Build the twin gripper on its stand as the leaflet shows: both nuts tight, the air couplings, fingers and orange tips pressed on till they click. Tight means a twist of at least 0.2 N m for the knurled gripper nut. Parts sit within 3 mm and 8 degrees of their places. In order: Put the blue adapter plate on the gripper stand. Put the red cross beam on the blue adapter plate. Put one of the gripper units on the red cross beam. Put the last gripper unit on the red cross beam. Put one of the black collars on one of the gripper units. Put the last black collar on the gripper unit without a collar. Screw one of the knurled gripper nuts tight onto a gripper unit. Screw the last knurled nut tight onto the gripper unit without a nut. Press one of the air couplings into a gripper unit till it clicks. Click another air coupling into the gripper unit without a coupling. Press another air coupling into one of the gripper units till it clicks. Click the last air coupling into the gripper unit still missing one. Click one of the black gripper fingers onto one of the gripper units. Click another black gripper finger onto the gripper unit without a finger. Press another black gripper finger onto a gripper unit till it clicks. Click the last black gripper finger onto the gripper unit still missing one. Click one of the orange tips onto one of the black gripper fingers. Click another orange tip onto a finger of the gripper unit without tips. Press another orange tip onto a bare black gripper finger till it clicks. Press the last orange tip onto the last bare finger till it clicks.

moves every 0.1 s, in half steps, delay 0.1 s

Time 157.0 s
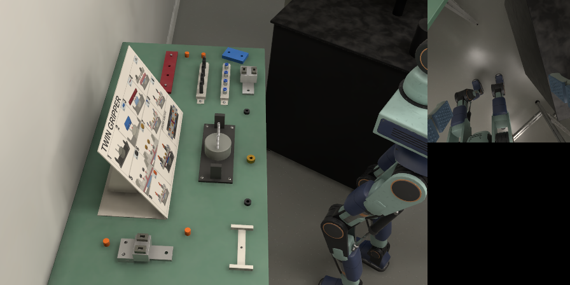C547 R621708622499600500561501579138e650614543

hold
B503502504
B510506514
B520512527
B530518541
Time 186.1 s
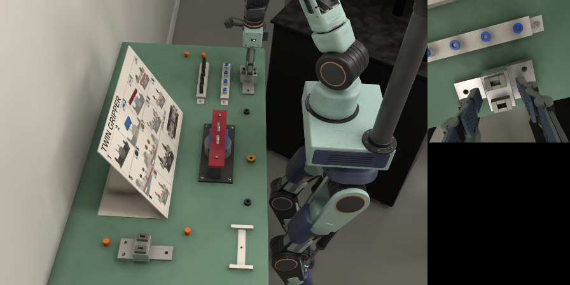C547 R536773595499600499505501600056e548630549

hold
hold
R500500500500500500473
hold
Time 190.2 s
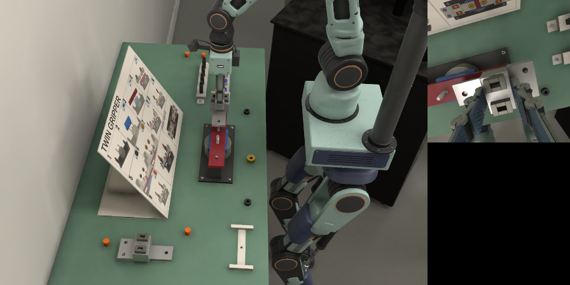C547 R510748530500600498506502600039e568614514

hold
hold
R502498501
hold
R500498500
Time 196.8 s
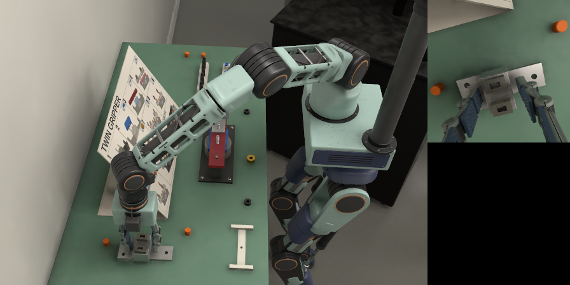C547 R461774421501600499600499495056e530664457

hold
hold
hold
hold
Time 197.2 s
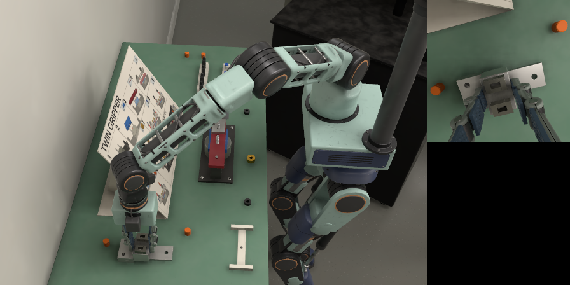C547 R461774421501600499600499495039e530664457

hold
hold
R501472503500494500500
R506444507500486500500
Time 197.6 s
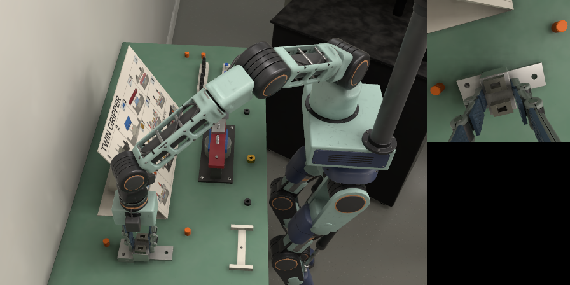C547 R461774421501600500600499495039e530662458

R514426517499474502500
R525426531500466500500
R534432542500464500500
R538444548500464500500
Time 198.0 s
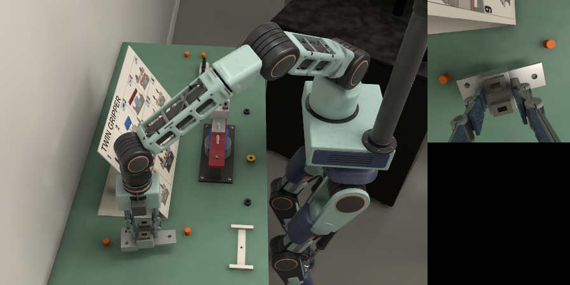C547 R465759426500600499599500517039e536648464

R541452551501462498500
R543456555501462498500
R545462557500462500500
R546464560502462501500
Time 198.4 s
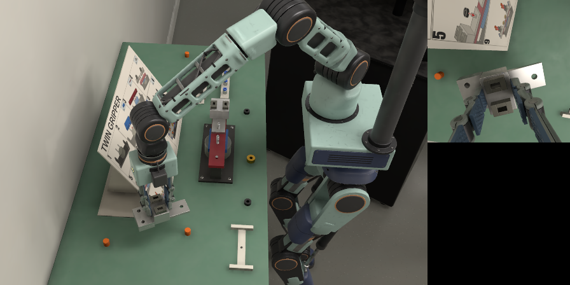C547 R474749437500600499590501544039e544634474

R545466562503464499500
R546470564501464498500
R545474566501462498500
R546478569501462498500
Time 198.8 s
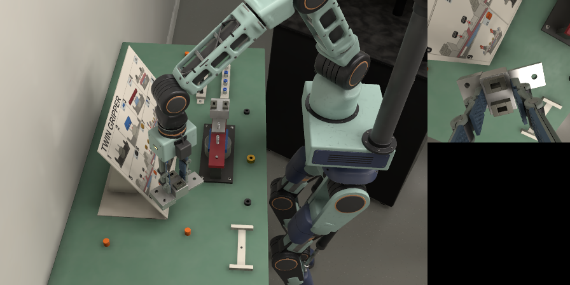C547 R484742452499600499573501568039e553624486

R547482567501464498500
R546484569503464499500
R547486571503462499500
R545490571500462500500
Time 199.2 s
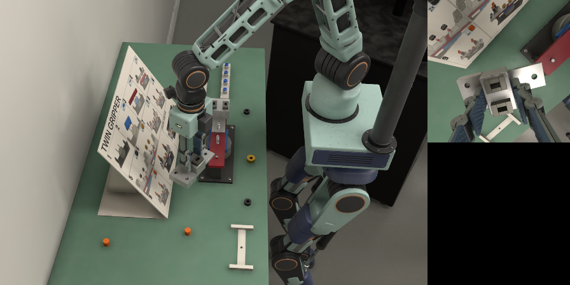C547 R494739467500600499551501586039e562618497

R544496568500464500500
R541500564503464499500
R536510556503464499500
R530520546501466498500
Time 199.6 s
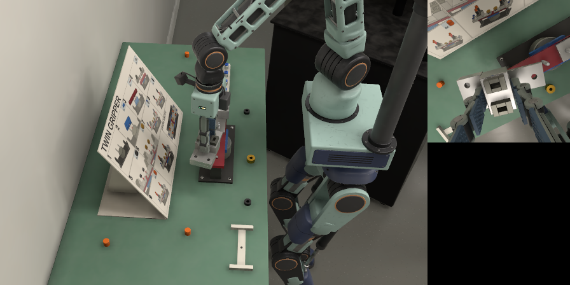C547 R504739482499600499524501597039e570614505

R519528531501474498500
R509526515500482500500
R503516503500490500500
hold
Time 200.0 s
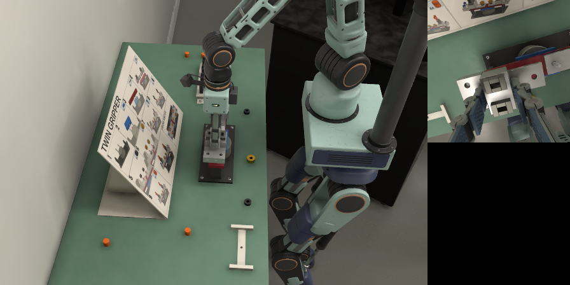C547 R507745487500600499507501600039e569615505

hold
R500496500
hold
R503502499
R506508501
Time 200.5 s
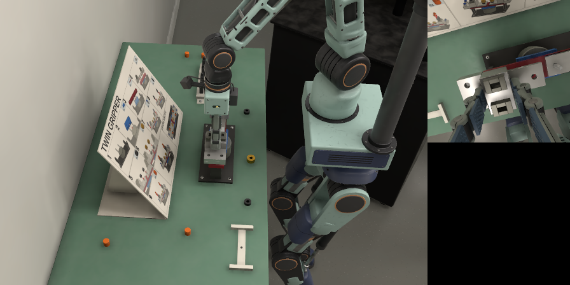C547 R507745487500600499506501600039e569615505

R504508500
R502506501
R502508501
R500508500
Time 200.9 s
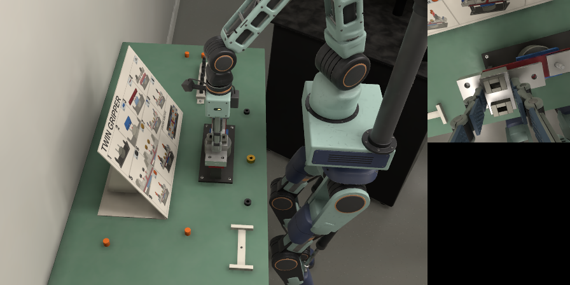C547 R508748487500600499506501600039e568615504

R500506500
R500504500
hold
hold
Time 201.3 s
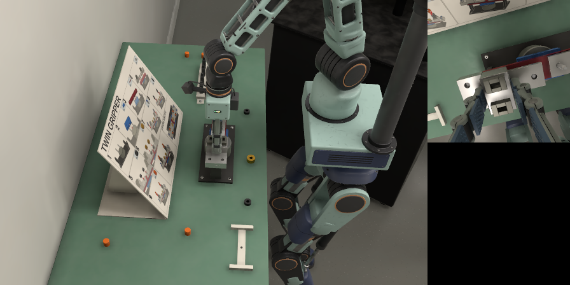C547 R508749487500600499506501600039e566615504

hold
R500508500
R500518500
R500518500
R500512500
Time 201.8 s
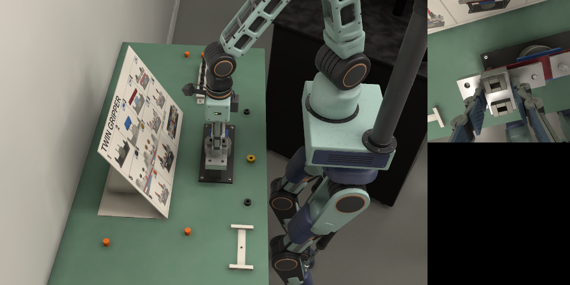C547 R508752487500600499506501600039e564616503

R502510501
R500508500
R500506500
R500504500
